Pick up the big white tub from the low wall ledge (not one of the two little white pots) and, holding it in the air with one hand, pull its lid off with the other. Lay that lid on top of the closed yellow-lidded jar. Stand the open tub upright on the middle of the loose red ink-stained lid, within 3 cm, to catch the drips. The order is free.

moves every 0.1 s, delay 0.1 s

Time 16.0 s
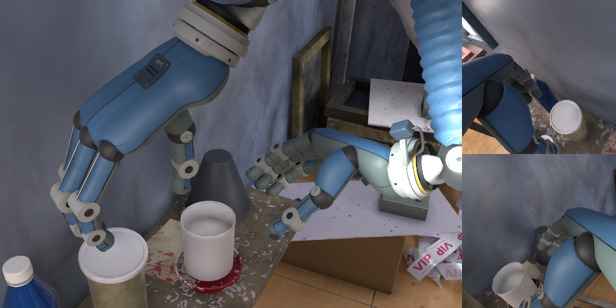C532 R515627419421560487483498598116t527504698i537646700m507646700r478646694e577512459 L468597380496600505582500557105t527491698i537360700m507360700r478360694e471488300

done
